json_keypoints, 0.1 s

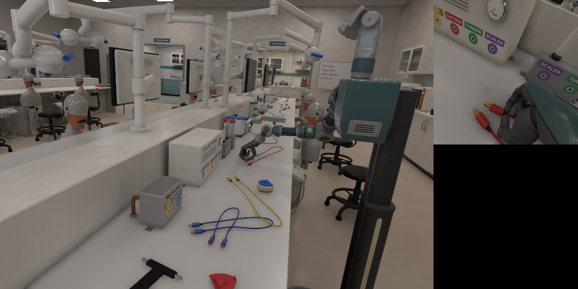R 508 -368 871, -3 29 -96, 100 9 -1, 0, tips 18 35 106, 19 54 107, 6 43 68, -10 40 61, -21 40 54. Base. Camera 284 1121 1385, 26 -93 -27, -96 -28 6
{"arm": {"points": [512.2, -402.8, 986.0, 498.2, -368.5, 871.4, 518.2, -366.7, 871.3], "thumb": [17.7, 35.2, 105.7], "index": [18.9, 53.9, 107.4], "middle": [6.2, 43.4, 68.4], "ring": [-9.6, 39.8, 61.0], "little": [-21.0, 39.8, 54.5]}, "base": [0.0, 0.0, 0.000]}

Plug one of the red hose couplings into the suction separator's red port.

{"arm": {"points": [511.9, -402.6, 1005.8, 497.9, -368.3, 891.2, 517.9, -366.4, 891.1], "thumb": [17.8, 37.8, 104.4], "index": [18.9, 51.6, 106.0], "middle": [6.2, 43.3, 67.3], "ring": [-9.7, 40.4, 60.3], "little": [-20.8, 40.1, 54.0]}, "base": [-0.1, 0.1, 0.000]}
